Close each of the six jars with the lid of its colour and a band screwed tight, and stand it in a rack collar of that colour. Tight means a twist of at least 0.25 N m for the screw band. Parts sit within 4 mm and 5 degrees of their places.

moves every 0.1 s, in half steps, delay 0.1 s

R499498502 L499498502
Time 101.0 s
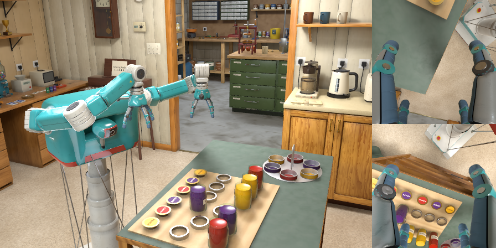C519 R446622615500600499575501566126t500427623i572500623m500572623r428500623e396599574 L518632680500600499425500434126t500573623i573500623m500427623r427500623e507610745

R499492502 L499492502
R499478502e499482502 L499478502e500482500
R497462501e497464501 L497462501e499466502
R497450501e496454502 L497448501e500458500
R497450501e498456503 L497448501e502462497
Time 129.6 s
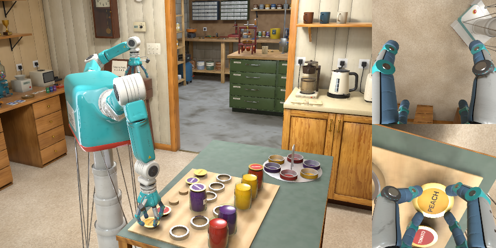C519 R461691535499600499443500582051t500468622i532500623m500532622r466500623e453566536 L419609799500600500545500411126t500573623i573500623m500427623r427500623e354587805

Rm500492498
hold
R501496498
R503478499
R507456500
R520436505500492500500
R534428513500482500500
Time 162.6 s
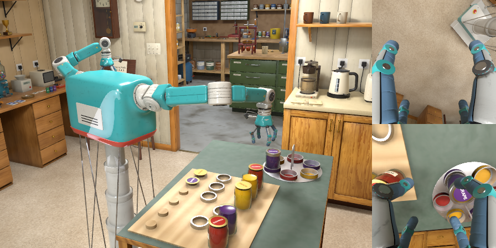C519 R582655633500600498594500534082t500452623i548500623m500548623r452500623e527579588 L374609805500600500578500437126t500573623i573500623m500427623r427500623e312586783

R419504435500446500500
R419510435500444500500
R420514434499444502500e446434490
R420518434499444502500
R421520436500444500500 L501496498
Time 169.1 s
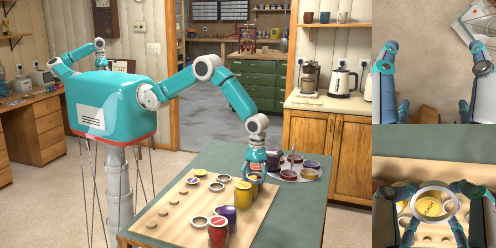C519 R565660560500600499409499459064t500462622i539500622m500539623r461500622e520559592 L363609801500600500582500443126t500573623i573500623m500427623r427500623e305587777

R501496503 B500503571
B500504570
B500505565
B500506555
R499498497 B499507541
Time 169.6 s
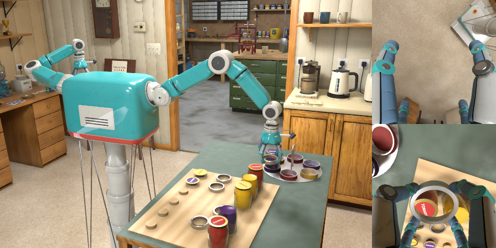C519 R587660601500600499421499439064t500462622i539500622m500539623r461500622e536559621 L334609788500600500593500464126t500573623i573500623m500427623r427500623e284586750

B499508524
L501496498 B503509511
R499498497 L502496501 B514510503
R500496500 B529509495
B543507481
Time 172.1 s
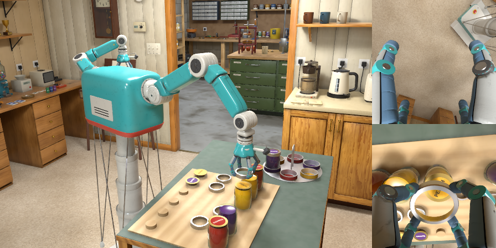C519 R552660567499600500403499475064t500462622i539500622m500539623r461500622e516560608 L394609839500600500572500431126t500573623i573500623m500427623r427500623e330587822

L497496498
hold
hold
hold
hold
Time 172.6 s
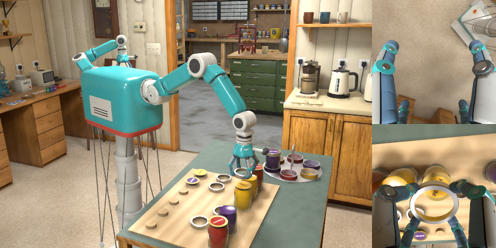C519 R552660567499600499403499475064t500462622i539500622m500539623r461500622e515560608 L393609838500600500572500431126t500573623i573500623m500427623r427500623e329587822

R501516491 B500500500
R501534487
R500546488
R502544497 L500498500
R502534501
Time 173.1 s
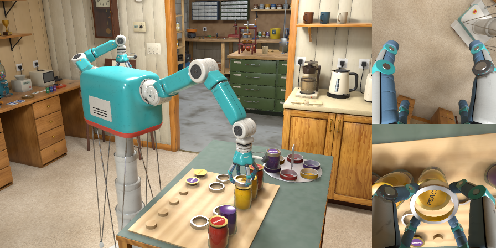C519 R552668564499600500403499475064t500462622i539500622m500539623r461500622e517565605 L393609837501600500572500431126t500573623i573500623m500427623r427500623e329587821

R500522500498500499500
R498510499
hold
hold
R498506499500514500500
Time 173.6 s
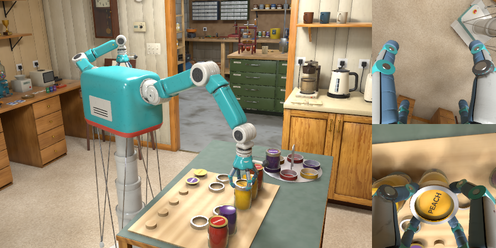C519 R552672565499600499403499475064t500462622i539500622m500539623r461500622e518568604 L393610838500600500572500431126t500573623i573500623m500427623r427500623e329587822

R498506496500532500500
R498506496502560501500
R499506497502584501500
R498506499500598500500
R497506501500602500500
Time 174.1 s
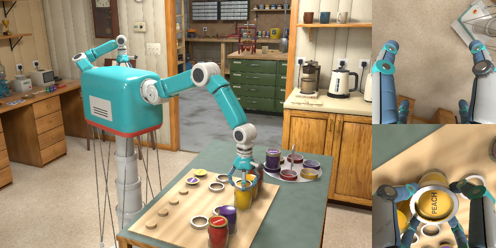C519 R552672564499600499406499533064t500462622i539500622m500539623r461500622e519569605 L393610838500600500572500431126t500573623i573500623m500427623r427500623e329587822

R497506501500602500500
R497506501500602500500
R497506501500602500500
R497506501500602500500
R497506501500602500500
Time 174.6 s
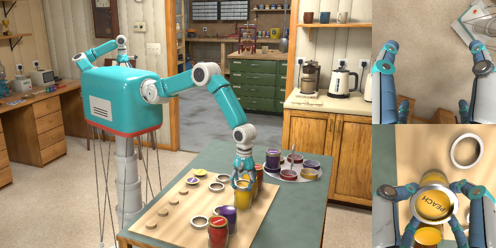C519 R552672564499600499462501593064t500462622i539500622m500539623r461500622e520569605 L393610838500600500572500431126t500573623i573500623m500427623r427500623e329587822

R497506501500602500500
R498506499500602500500
R498506499500602500500
R497506501500600500500
R497506501500602500500
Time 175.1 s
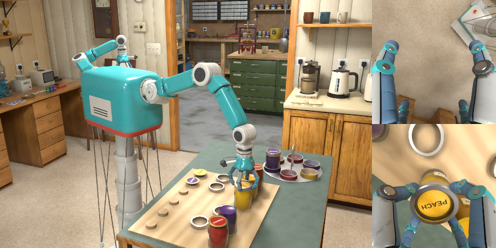C519 R552672564499600499559502580064t500462622i539500622m500539623r461500622e521569606 L393610838500600500572500431126t500573623i573500623m500427623r427500623e329587822

R498506499500602500500
R498506499500602500500
R498506499502602501500
R498506499502602501500t500521493i469500489m500469489r531500489
R498506499500602500500t500507499i489500498m500488498r511500498
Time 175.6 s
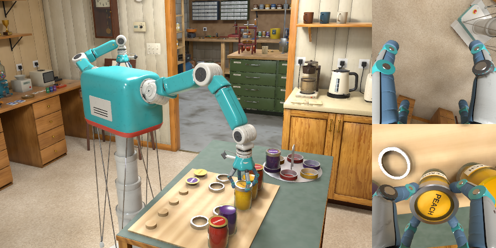C519 R552673564499600499600501509064t500462622i539500622m500539623r461500622e521570607 L393610838500600500572500431126t500573623i573500623m500427623r427500623e329587822

R498506499500596500500t500499500i501500500m500501500r499500500
R498504499502566501500t500498500i502500500m500502500r498500500
R498502499502526501500t500497500i503500500m500503500r497500500
R500500500500468500500t500496500i503500500m500503500r496500500
R499496502500418500500t500494500i505500500m500505500r495500500
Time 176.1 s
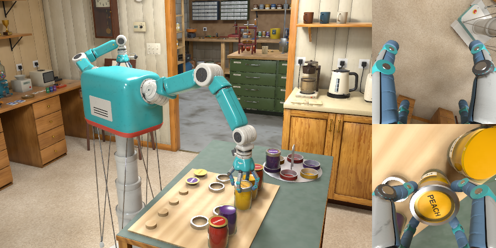C519 R552673564499600499590501457070t500459622i542500622m500542623r459500622e522570607 L393609838500600500572500431126t500573623i573500623m500427623r427500623e329587822

R499496502500396500500t500496501r496500501
R498496499500394500500i503500501
R498498499500394500500m500501500
R500498500500394500500
R500496500500394500500
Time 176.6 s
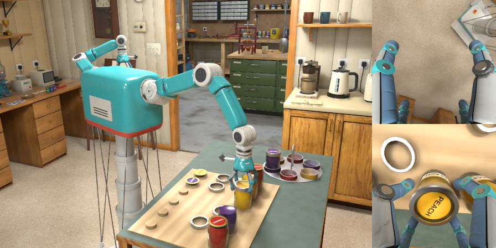C519 R552673564499600499587501549079t500454623i547500623m500546623r454500623e521570606 L393609838500600500572500431126t500573623i573500623m500427623r427500623e329587822

R501496498500392500500
R500496500498392499500
R500498500500394500500
R498496499500394500500
R498498499500392500500
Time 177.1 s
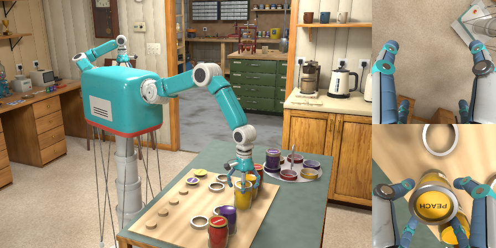C519 R552673564499600499506501600079t500454623i547500623m500546623r454500623e520570606 L393609838500600500572500431126t500573623i573500623m500427623r427500623e329587822

R500496500500392500500
R500496500500392500500
R498496499500392500500
R498498499500394500500t500504500i496500500m500496501r504500500
R501498498500394500500t500505500i495500500m500495501r505500500
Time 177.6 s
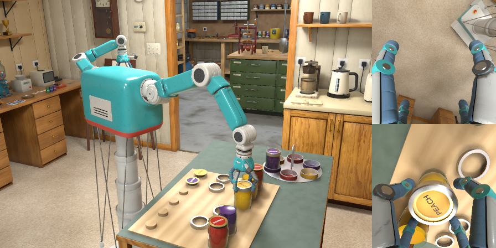C519 R552673564499600499419499559079t500454623i547500623m500546623r454500623e520569605 L393609838500600500572500431126t500573623i573500623m500427623r427500623e329587822

R501498498500400500500
R500496500501438498500t500505500i495500500m500495500r505500500
R498496499500478500500t500500499i495500500m500495500r500500499
R500496500500496500500i495500500m500495500r499500500
Rt500505499i493500499m500493499r507500499
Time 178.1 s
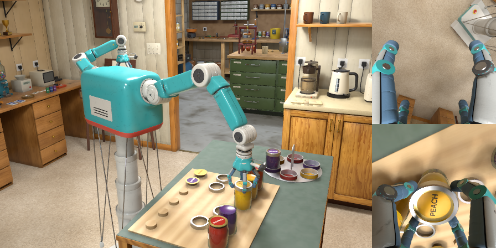C519 R552673564499600499400499505070t500458623i541500624m500541624r458500623e519569605 L393609838500600500572500431126t500573623i573500623m500427623r427500623e329587822

Rt500518496i477500493m500477493r525500494
Rt500528492i463500485m500463485r538500486
Rt500531489i459500481m500459481r541500482
Rt500530489
R502496501
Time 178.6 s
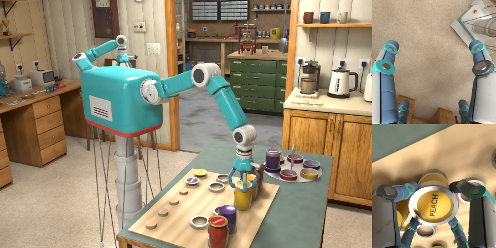C519 R552673564499600499400499505065t500461623i539500623m500539623r461500623e519569605 L393609838500600500572500431126t500573623i573500623m500427623r427500623e329587822

hold
hold
hold
hold
R500502500500504500500
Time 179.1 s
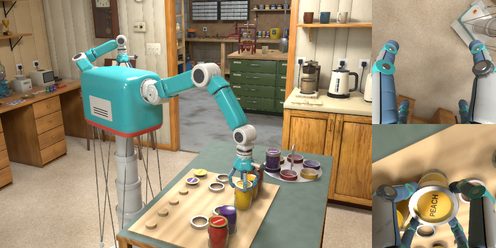C519 R552673565499600499400499505064t500461623i539500623m500539623r461500623e519569605 L393609838500600500572500431126t500573623i573500623m500427623r427500623e329587822

R500508500500512500500
R498512499500544500500
R498518499500576500500
R498520499500592500500
R498522499502596501500
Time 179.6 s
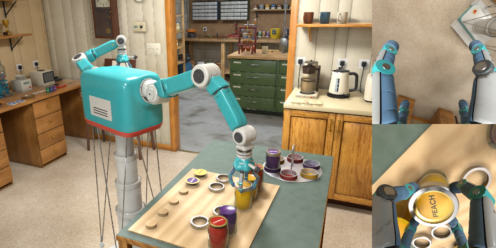C519 R552674565500600498410500543064t500461622i539500622m500539623r461500623e520570605 L393610839501600500572500431126t500573623i573500623m500427623r427500623e329587822

R498524499502596501500
R498526499502596501500
R498526499502596501500
R498526499503596502500
R498526499503596502500
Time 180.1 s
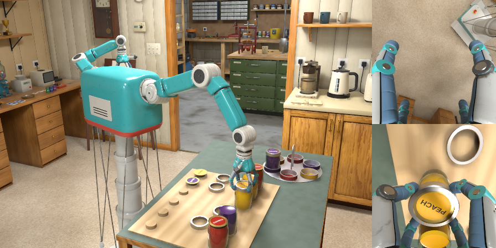C519 R553674565500600498475502597064t500461622i539500622m500539622r461500622e520571605 L392610839501600500572499431126t500573623i573500623m500427623r427500623e329587822

R498528499502598501500
R498528499502598501500
R498526499503596502500
R498526499503596502500
R496528500502594501500
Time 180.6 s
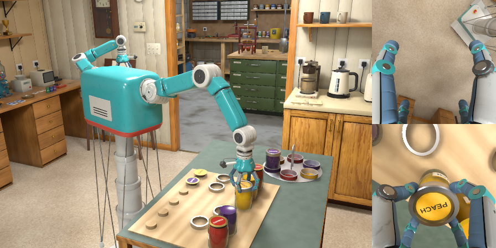C519 R553674565499600498559502581064t500461622i539500622m500539622r461500622e521571605 L392610839501600500572499431126t500573623i573500623m500427623r427500623e329587822

R496528500502584501500
R496526500503574502500
R496526500503568502500
R496528500503566499500
R496528500503566499500
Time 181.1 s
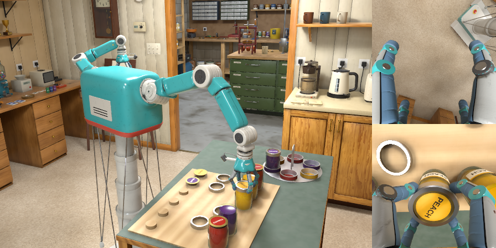C519 R553674564499600498597501523064t500461622i539500622m500538622r461500622e521571606 L392610839501600500572499431126t500573623i573500623m500427623r427500623e329587822

R495528501503566502500
R496528502503552502500
R496528502503536499500
R496530502503528499500
R502502497501490503500
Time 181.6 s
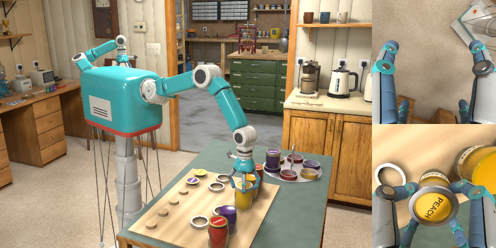C519 R553674564499600498598500479064t500461622i539500622m500538622r461500622e521571606 L392610839501600500572499431126t500573623i573500623m500427623r427500623e329587822

hold
R502504497500494500500
R500504500
hold
hold
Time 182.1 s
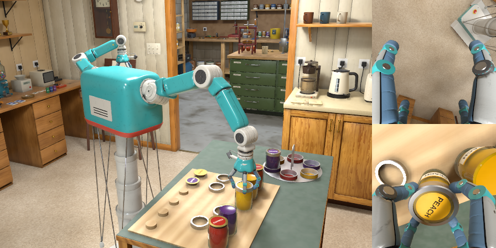C519 R553674564498600498599501487064t500461622i539500622m500538623r461500623e521571606 L393610838501600500572500431126t500573623i573500623m500427623r427500623e329587822

R500504500 L501498498
Re495502493
hold
hold
R500504500500500500500e493502492
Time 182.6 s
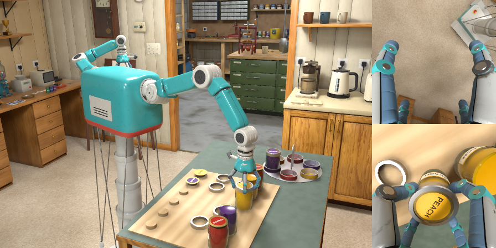C519 R553674564499600498599501487064t500461622i539500622m500538623r461500623e521571605 L393610838501600500572500431126t500573623i573500623m500427623r427500623e329587822

Re491502488
hold
hold
Re493504492
hold
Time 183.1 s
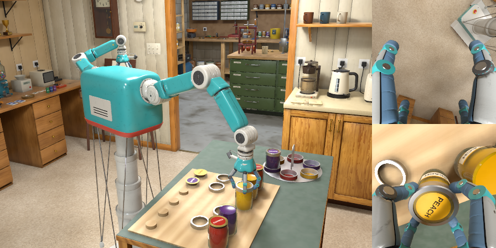C519 R553674564499600498599501487064t500461622i539500622m500538623r461500623e519571604 L393610838500600500572500431126t500573623i573500623m500427623r427500623e329586822

hold
R500484500e486490492
R500460500500498500500
R501428498501492498500
R495404497501484498500
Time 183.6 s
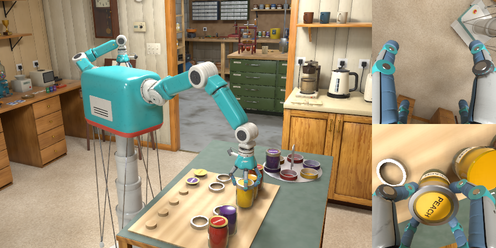C519 R554670564499600498599501489064t500461622i539500622m500538623r461500623e516568602 L393609838500600500572500431126t500573623i573500623m500427623r427500623e329586822

R497392501501474498500
R501394503502468501500
R506404513502466501500
R513416526500466500500
R524432543500464500500
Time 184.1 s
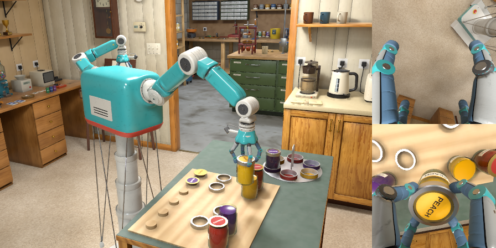C519 R555642567499600499598501518064t500461622i539500622m500538623r461500623e505553605 L393610838500600500572500431126t500573623i573500623m500427623r427500623e329586822

R531448559500464500500e485480510
R539466573500466500500e493488508
R544476580500466500500
R545488586500466500500
R546496589502466501500
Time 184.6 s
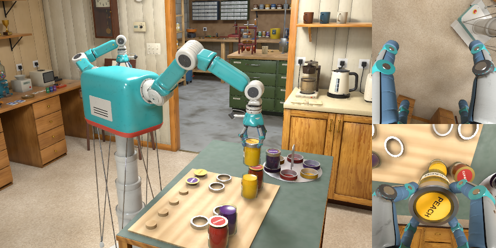C519 R564635584499600499589501546064t500461622i539500622m500538623r461500623e504549607 L393610838500600500572500431126t500573623i573500623m500427623r427500623e329586822

R548498590502466501500
R549496588501466498500
R546496589501466498500
R544496588503466499500
R547496587502466501500e537544496
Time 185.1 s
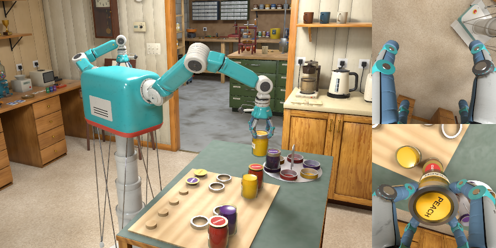C519 R578636608499600499569501572064t500461622i539500622m500538623r461500623e511553609 L393610838500600500572500431126t500573623i573500623m500427623r427500623e329586822

R547496587500466500500e541554493
R547498587501466498500
R547496587501466498500
R545498586503466499500
R547500587503466499500
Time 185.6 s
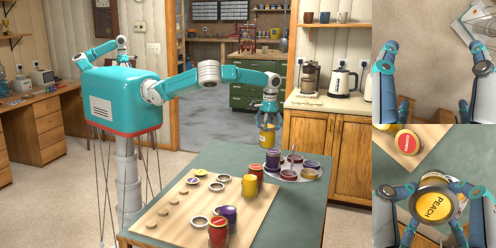C519 R592637634498600499539501592064t500461622i539500622m500538623r461500623e526575609 L393610838500600500572500431126t500573623i573500623m500427623r427500623e329587822

R547500587501466498500e564598546
R548500590501464498500e563572571
R546500589500464500500e557556586
R546502589500466500500
R544506585501466498500
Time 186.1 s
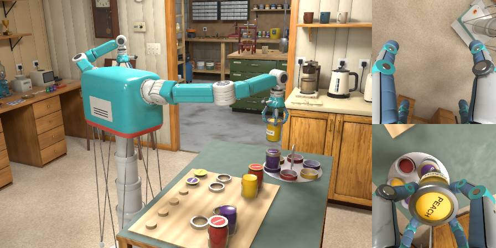C519 R604638656498600500511501599064t500461622i539500622m500538623r461500623e539593623 L393610838500600500572500431126t500573623i573500623m500427623r427500623e329587822

R540510578501466498500
R529512558499470497500
R517510535499478497500
R506504513501488498500
R501498503
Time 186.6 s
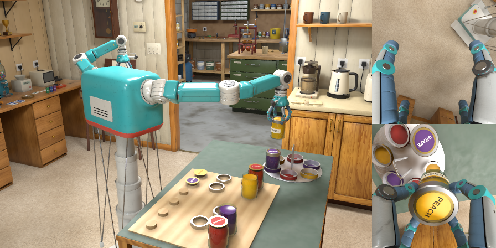C519 R613643672498600499485501599064t500461622i539500622m500538623r461500623e547598645 L393610838500600500572500431126t500573623i573500623m500427623r427500623e329587822

hold
hold
hold
hold
R498492496
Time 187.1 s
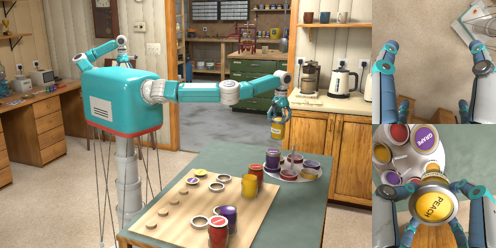C519 R613643672499600499484500599064t500461622i539500622m500538623r461500623e547598645 L393610838500600500572500431126t500573623i573500623m500427623r427500623e329587822

R496492495
hold
hold
hold
R496514500
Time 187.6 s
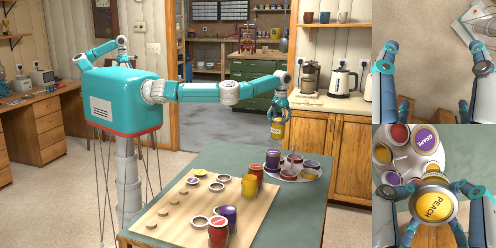C519 R612643671499600500484500599064t500461622i539500622m500538623r461500623e547598645 L393610838500600500572500431126t500573623i573500623m500427623r427500623e329587822

R496538500498500499500
R497566498
R498582499499500497500
R498584499
R498576499
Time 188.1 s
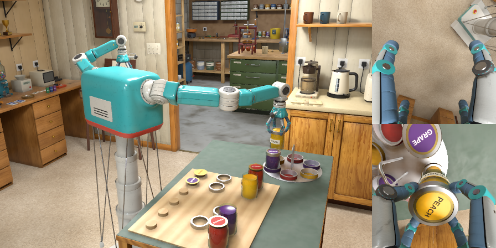C519 R612662671500600499484501599064t500461622i539500622m500538623r461500623e546607643 L393610838500600500572500431126t500573623i573500623m500427623r427500623e329587822

R498562499
R498550499
R498534499
R498520499
R498506499
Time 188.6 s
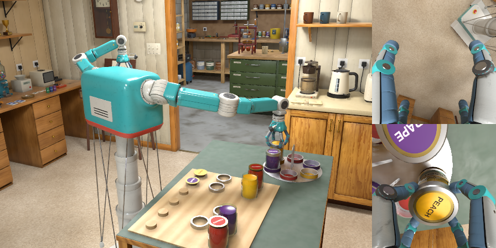C519 R612676671500600499484501599064t500461622i539500622m500538623r461500623e545613645 L393610838500600500572500431126t500573623i573500623m500427623r427500623e329587822

hold
hold
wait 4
R500494500
hold
hold
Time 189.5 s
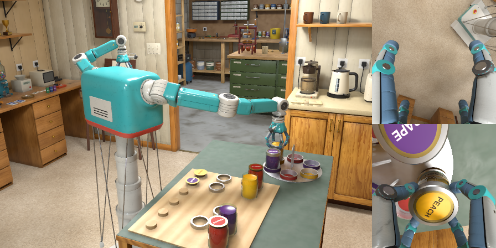C519 R612676671500600499484501599064t500461622i539500622m500538623r461500623e545613646 L393610838500600500572500431126t500573623i573500623m500427623r427500623e329587822

hold
R498496499t500515496i478500494m500478494r522500494
Rt500500499i499500500m500499500r501500500
R498494499t500498500i501500500m500501500r499500500
R498490499t500498500i502500500m500502500r498500500
R498474499t500497500i503500500m500503500r497500500
R498454499500498500500t500496500i505500500m500506500r495500500
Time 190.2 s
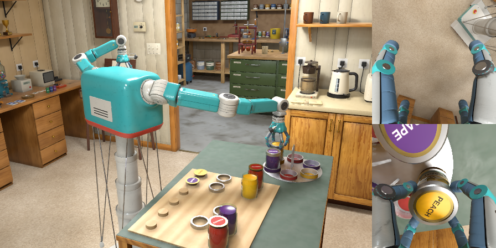C519 R612676672500600499484501599070t500458622i541500623m500541623r458500623e545613646 L393610838500600500572500431126t500573623i573500623m500427623r427500623e329587822

R497432498500490500500t500496501
R492420493500478500500t500497501i504500500r496500500
R478428478500466500500t500497501i504500500m500503500r497500500
R459448463500460500500
R439470446500456500500m500502500
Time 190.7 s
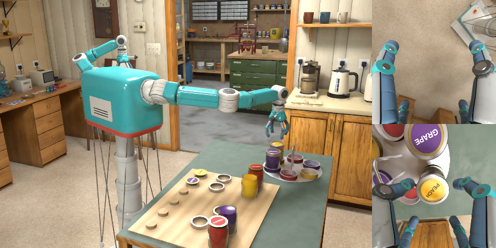C519 R609659669500600498465502594081t500453623i547500623m500547623r453500623e544604634 L393610838500600500572500431126t500573623i573500623m500427623r427500623e329587822

R424488436500454500500
R419502433500456500500
R419508433500456500500
R420510434499456502500
R419510435499456502500
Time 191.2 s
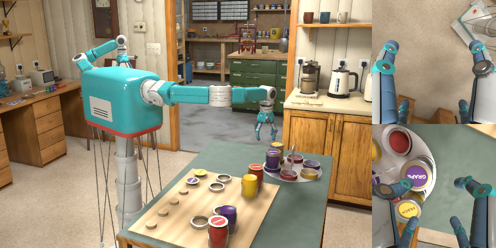C519 R591658653501600498433502574083t500452623i548500623m500548623r452500623e533592612 L393610838500600500572500431126t500573623i573500623m500427623r427500623e329587822

R419512435500454500500
R419514435500454500500
R420512434499456502500
R422512430499456502500
R422514430500456500500
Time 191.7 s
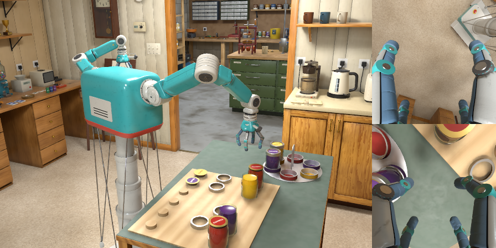C519 R568662636501600498409501540083t500452623i548500623m500548623r452500623e519562611 L393610838500600500572500431126t500573623i573500623m500427623r427500623e329587822

R421516432500456500500
R420518434499454502500
R420520434499454502500
R423522433500456500500
R423526433500456500500
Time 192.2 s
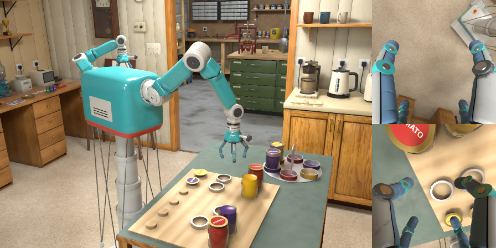C519 R547667617500600498400500500083t500452623i548500623m500548623r452500623e510551611 L393610838500600500572500431126t500573623i573500623m500427623r427500623e329587822

R427532438499454502500
R436538447499454502500
R455540462499462502500
R475532479500472500500
R492518491500484500500
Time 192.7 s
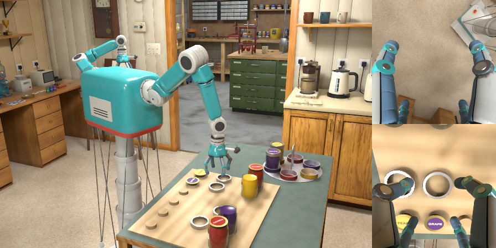C519 R529677603500600499408500461083t500452623i548500623m500548623r452500623e507554606 L393610838500600500572500431126t500573623i573500623m500427623r427500623e329587822

R498504496
hold
hold
R501520498
R503544499
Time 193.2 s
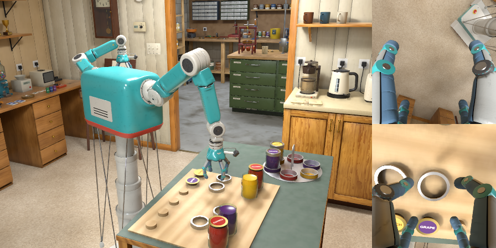C519 R528680602500600499411500455083t500452623i548500623m500548623r452500623e510557605 L393610838500600500572500431126t500573623i573500623m500427623r427500623e329587822

R502558501501500503500
R501556498t500504500i495500500m500496500r505500500
R500542500t500505500m500495500
R498526499i494500500m500495500r505500500
R500512500t500505500i495500500m500495500r505500500
